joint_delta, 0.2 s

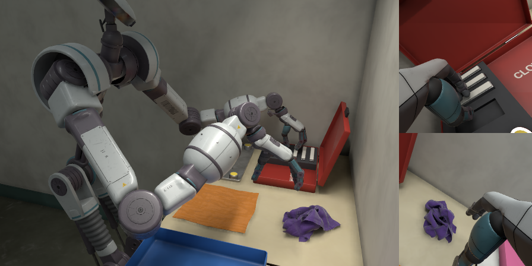R joints 65 25 -51 113 23 -98 55, 695 -16 211, 0 0 -100, 100 0 0, 119, tips 21 -14 152, 30 130 154, 6 130 155. L joints 35 36 14 85 41 -73 -16, 709 601 74, 0 -1 -100, -100 3 0, 24, tips 22 -36 153, 29 -80 155, 6 -80 154. Torso joints 510. Base. Camera 785 -1063 802, -30 87 -38, 94 33 0

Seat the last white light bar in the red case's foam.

L499498499496499504498501t500501500i500500499m500500500 B500500500
